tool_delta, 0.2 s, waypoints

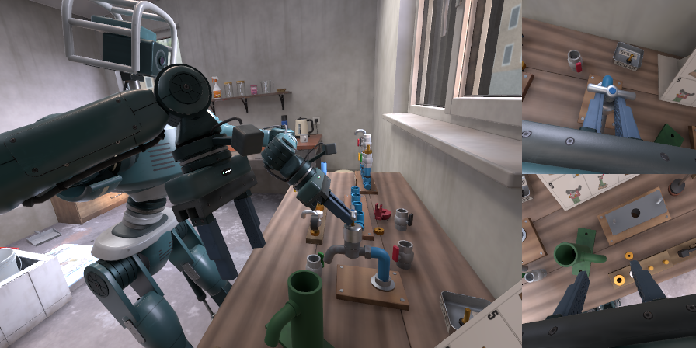R -40 183 272, 26 95 -15, -48 -1 -88, 59. L 171 258 490, 68 70 -22, -31 0 -95, 16. Base. Camera 1222, -2 28 96, 100 9 0

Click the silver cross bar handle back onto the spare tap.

R500500500 L496499503500500500484
